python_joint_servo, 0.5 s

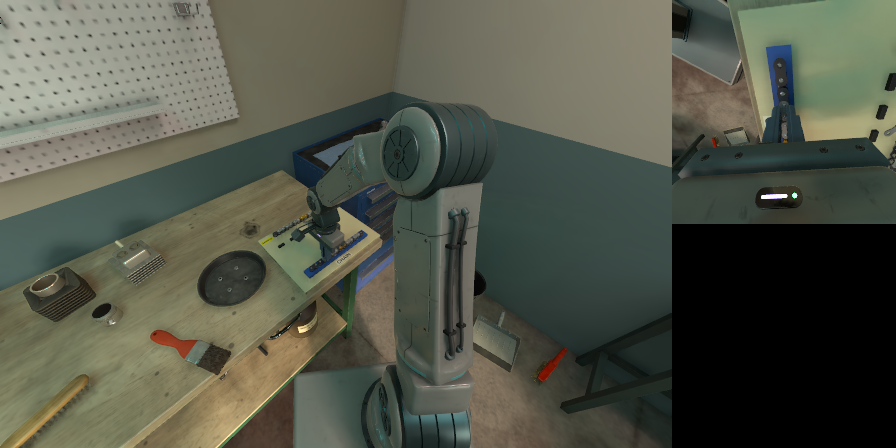R joints 3 23 23 118 -13 41 82, 476 119 52, 0 0 -100, 81 59 0, 7. Torso joints 527. Base. Camera 5 141 642, 71 -8 -70, -11 -99 0
arm.servo_j([0.060, 0.404, 0.401, 2.054, -0.232, 0.722, 1.424])
arm.gripper.move(0.007)
torso.move(0.527)
base.move(0.000, 0.000, 0.000)

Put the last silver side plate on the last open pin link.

arm.servo_j([-0.058, 0.532, 0.292, 1.769, -0.193, 0.865, 1.725])
arm.gripper.move(0.010)
torso.move(0.528)
